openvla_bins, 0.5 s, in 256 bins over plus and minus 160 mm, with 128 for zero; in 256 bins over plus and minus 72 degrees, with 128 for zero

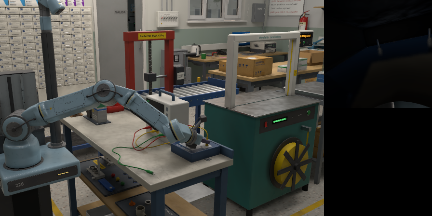R 192 145 1460, 75 27 60, -55 -22 80, 10. Base. Camera 587, 0 -97 -26

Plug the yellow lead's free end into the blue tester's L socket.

128 128 128 128 128 128 80 128 128 128
